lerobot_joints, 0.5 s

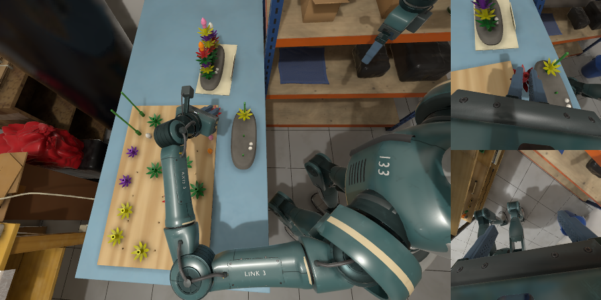R joints -8 121 35 125 -51 91 -133, 307 -282 200, 0 0 -100, 0 -100 0, 110. L joints 81 57 -71 93 -64 61 -40, 537 175 127, 25 -72 -64, -94 -33 0, 12. Torso joints 230. Base. Camera 234 335 681, 30 -17 -94, -68 -73 -9
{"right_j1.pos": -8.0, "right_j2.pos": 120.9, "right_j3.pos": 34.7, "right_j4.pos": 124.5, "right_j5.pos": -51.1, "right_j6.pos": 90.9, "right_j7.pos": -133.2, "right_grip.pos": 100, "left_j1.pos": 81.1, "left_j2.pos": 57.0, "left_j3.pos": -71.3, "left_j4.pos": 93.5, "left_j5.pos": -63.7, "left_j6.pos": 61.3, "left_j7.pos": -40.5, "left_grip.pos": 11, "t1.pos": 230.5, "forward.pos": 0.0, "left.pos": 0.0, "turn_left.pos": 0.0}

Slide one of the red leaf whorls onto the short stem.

{"right_j1.pos": -8.0, "right_j2.pos": 120.9, "right_j3.pos": 34.8, "right_j4.pos": 124.5, "right_j5.pos": -51.0, "right_j6.pos": 90.9, "right_j7.pos": -133.2, "right_grip.pos": 100, "left_j1.pos": 84.7, "left_j2.pos": 54.5, "left_j3.pos": -70.2, "left_j4.pos": 96.8, "left_j5.pos": -56.3, "left_j6.pos": 69.4, "left_j7.pos": -45.7, "left_grip.pos": 0, "t1.pos": 230.3, "forward.pos": -0.2, "left.pos": 0.1, "turn_left.pos": 0.0}
